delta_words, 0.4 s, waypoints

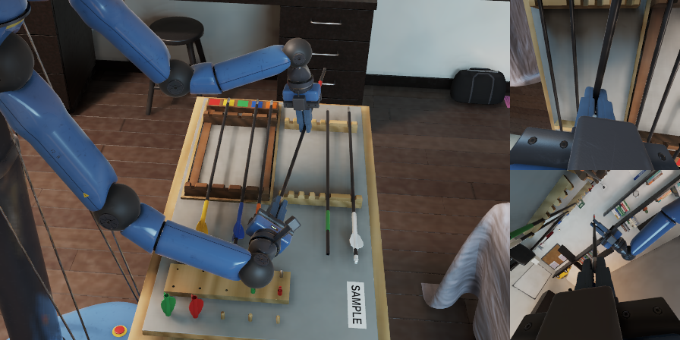R 71 1054 1242, 24 0 97, -84 -51 21, 8. L 153 1056 1576, 15 99 -3, -96 15 24, 8. Base. Camera 1229, 1 61 79, 100 -1 0

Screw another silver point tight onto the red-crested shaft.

R right 0 tipaway 12 tipleft 50 close 8 L up 1 tipaway 0 close 8 B500500500
